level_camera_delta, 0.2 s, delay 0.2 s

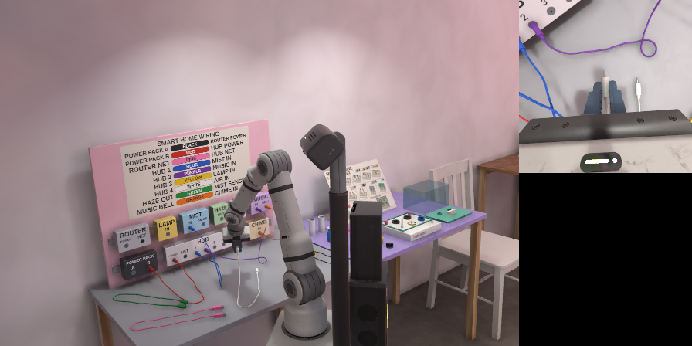R -142 817 1933, -4 87 49, 100 0 7, 11. Base. Camera 1691, -1 25 97, 100 6 0

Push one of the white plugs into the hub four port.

R488497561500468500489 B500500500
